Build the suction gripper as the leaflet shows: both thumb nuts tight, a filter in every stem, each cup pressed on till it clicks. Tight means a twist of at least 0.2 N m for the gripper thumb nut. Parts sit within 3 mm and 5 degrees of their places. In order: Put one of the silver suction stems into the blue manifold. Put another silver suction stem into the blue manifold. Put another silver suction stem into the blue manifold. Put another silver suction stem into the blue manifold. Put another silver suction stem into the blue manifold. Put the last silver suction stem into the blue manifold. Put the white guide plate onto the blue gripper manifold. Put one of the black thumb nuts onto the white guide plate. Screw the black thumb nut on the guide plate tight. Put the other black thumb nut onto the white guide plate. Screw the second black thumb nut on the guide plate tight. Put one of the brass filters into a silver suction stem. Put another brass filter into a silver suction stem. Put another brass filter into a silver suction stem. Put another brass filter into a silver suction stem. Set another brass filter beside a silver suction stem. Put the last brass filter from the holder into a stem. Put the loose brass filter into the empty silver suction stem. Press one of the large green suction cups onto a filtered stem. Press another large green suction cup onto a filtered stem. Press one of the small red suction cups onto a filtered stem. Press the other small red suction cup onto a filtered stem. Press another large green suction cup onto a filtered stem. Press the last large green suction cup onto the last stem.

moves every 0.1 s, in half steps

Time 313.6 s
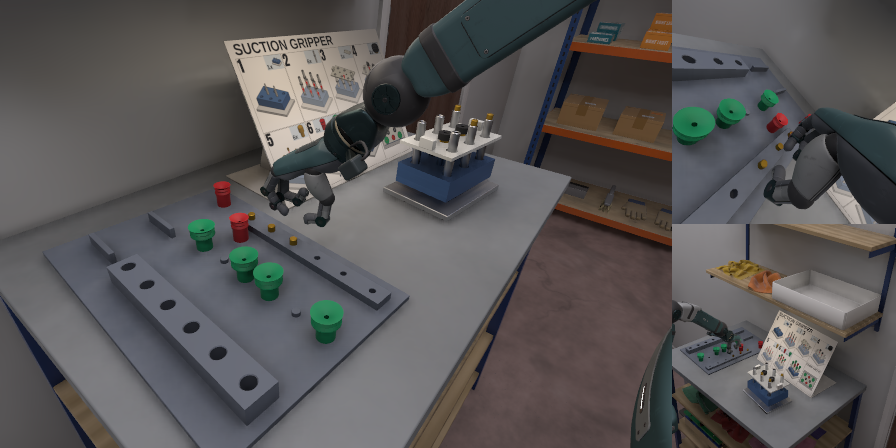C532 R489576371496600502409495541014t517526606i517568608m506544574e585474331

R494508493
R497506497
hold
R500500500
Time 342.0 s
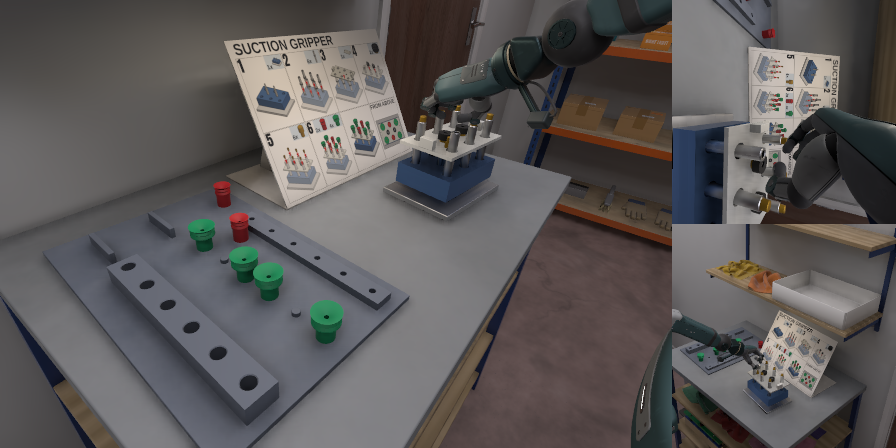C532 R552550419513574567403495524008t518530606i518563608m506544574e618465318

R505504496505496496500
R502504499
R502504499502498499500
hold
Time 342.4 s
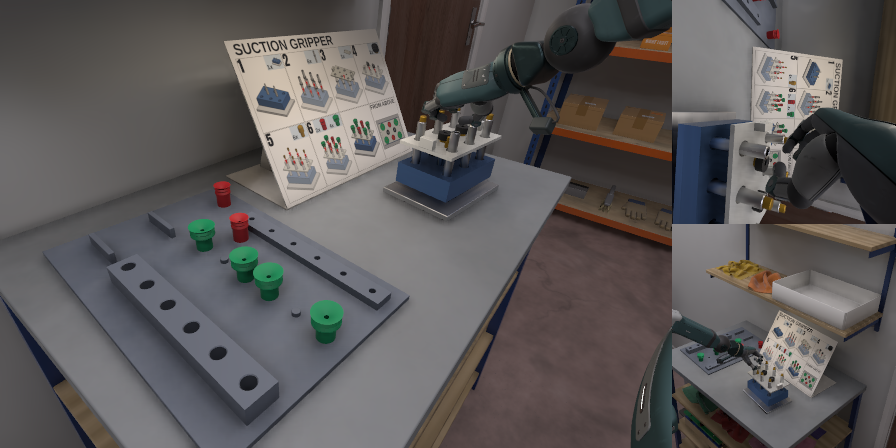C532 R553551419513572568403496522008t518530606i518563608m506544574e618465318

hold
hold
R500502500
R500506500
R500510500
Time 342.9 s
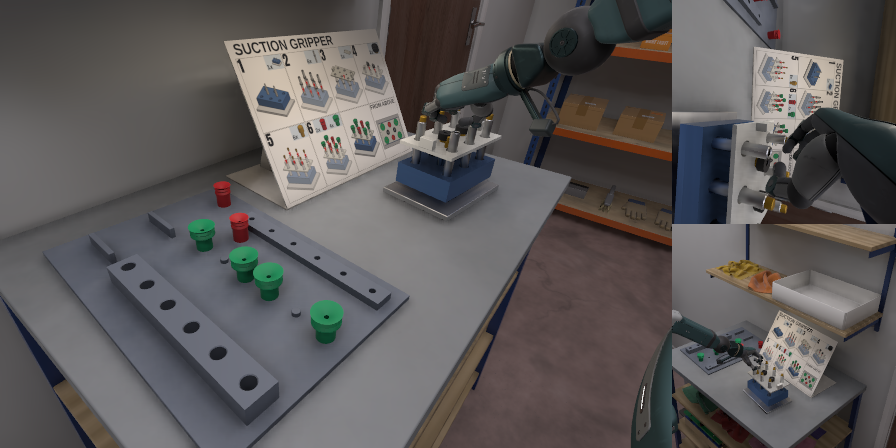C532 R553551419513572568403496522008t518530606i518563608m506544574e618465318

R500512500
R500514500
R500514500
R500512500
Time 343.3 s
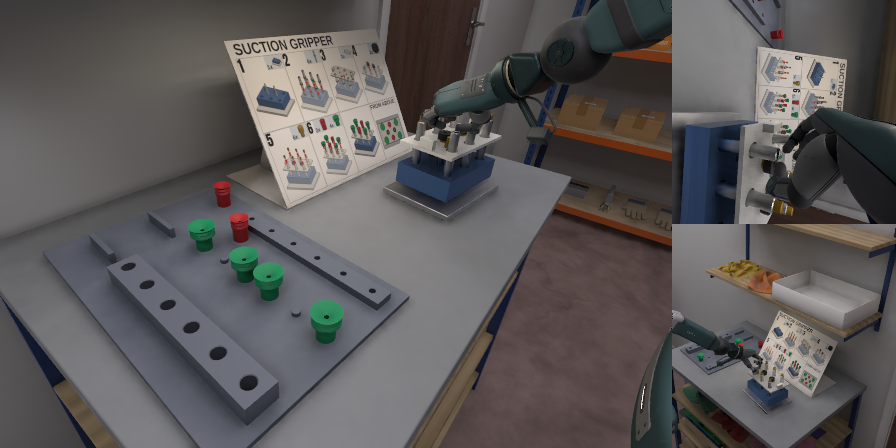C532 R553554419513572568403496522008t518530606i518563608m506544574e617465320

R500510500
R500512500
R500512500
R500512500
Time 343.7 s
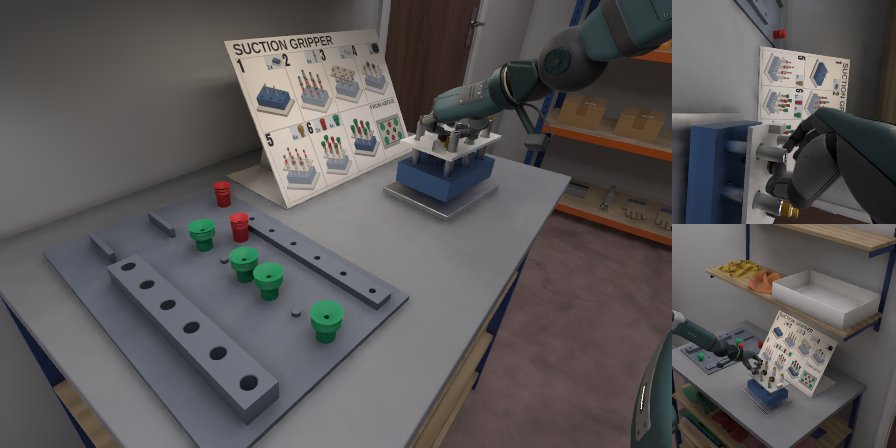C532 R552556419513572568403496522008t518530606i518563608m506544574e616465321

R500510500
R500510500
R500508500
R500506500
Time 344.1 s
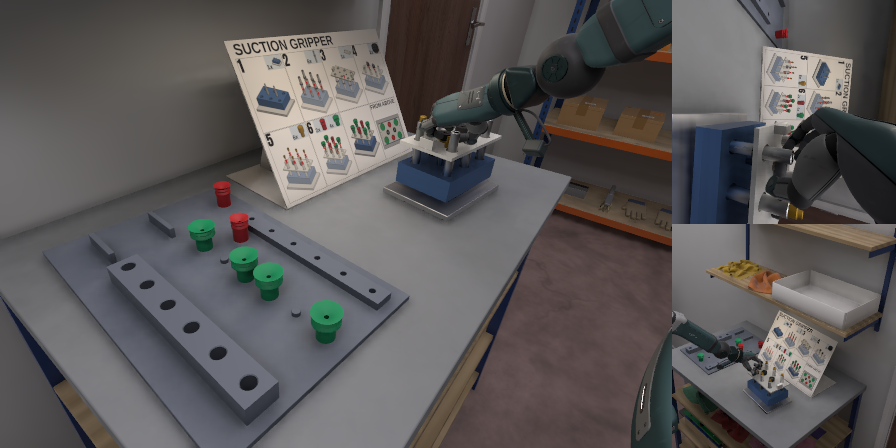C532 R552558419513572568403496522008t518530606i518563608m506544574e615465322

hold
hold
hold
Rt500505500i501495500
hold
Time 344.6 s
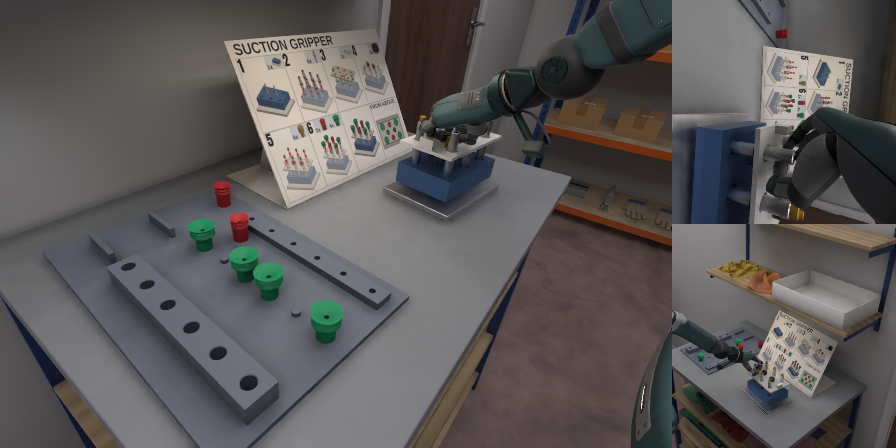C532 R552559419513572568403496522007t518531606i518563608m506544574e615465322

Ri501495500
Ri500495500
Ri500495500
Rt500497500i500495500
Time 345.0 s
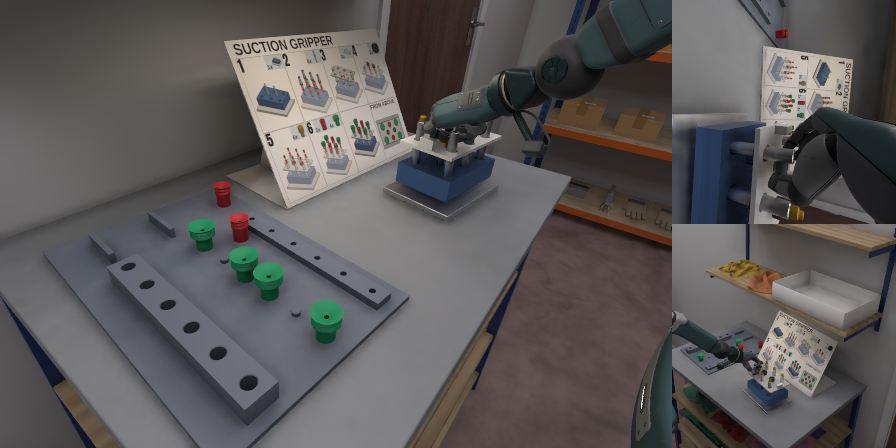C532 R552559419513572568403496522000t518535607i519556609m506544574e615465322

Ri501494499
Rt500501498i500498498m500500499
Rm500500497
Rt500504499i500499499
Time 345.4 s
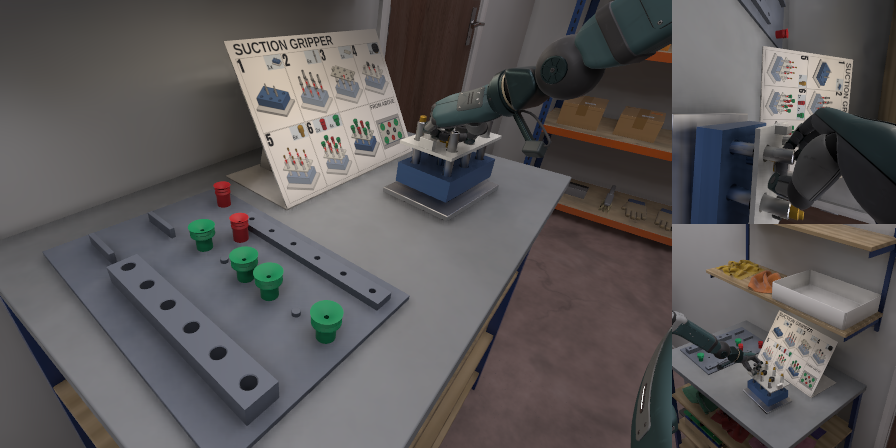C532 R552559419513572568403496522000t517534606i519554607m506544573e615465322

Rm500500497
Rm500500497
hold
hold
hold
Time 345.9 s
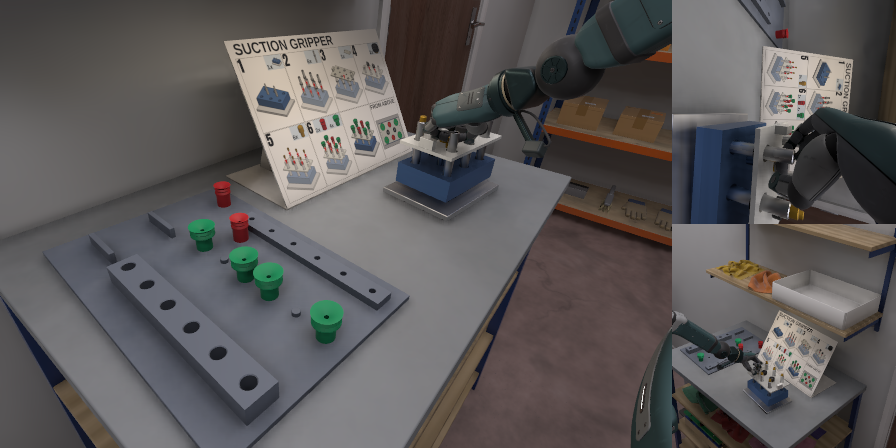C532 R552559419513572568403496522000t517534607i519554608m506544569e615465322

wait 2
Rt501503499i501497499m500500499
hold
Rm500500498
Ri500497498
Rt500504498
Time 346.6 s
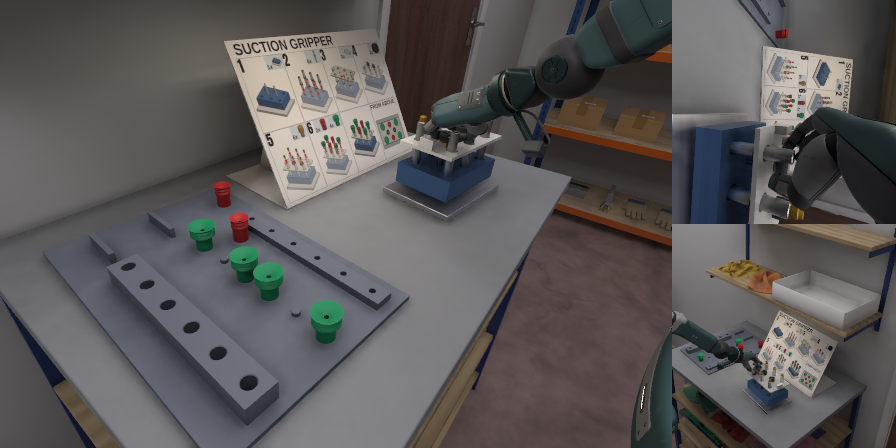C532 R552559419513572568403496522000t518534607i519554608m506544567e615465322

hold
Rm500500499
R500494500
R500488500t501504498
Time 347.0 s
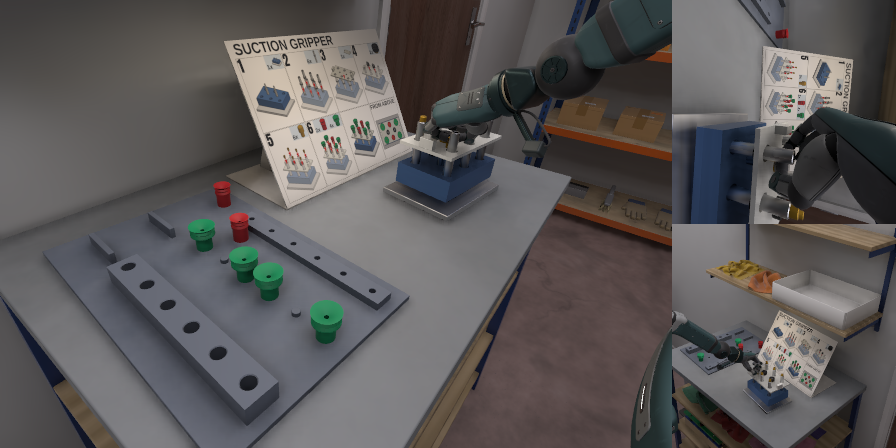C532 R552558419513572568403496522000t517534607i519554608m506544566e615465322

R500478500m500500499
R500470500i501497498
R500462500
R499460498498500501500
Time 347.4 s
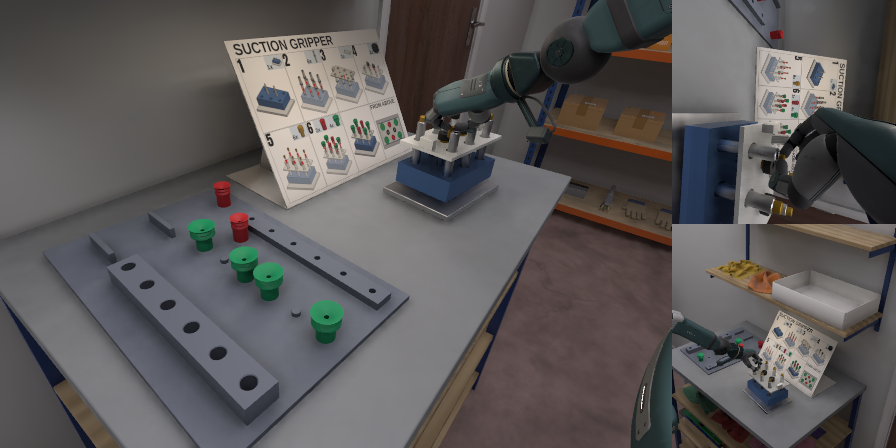C532 R552554419513572568403496522000t517535606i519554608m506544566e617465319

R489472491495500504500i500496498m500501499
R478490481491502507500
R465508472484504511500
R459520464480506516500
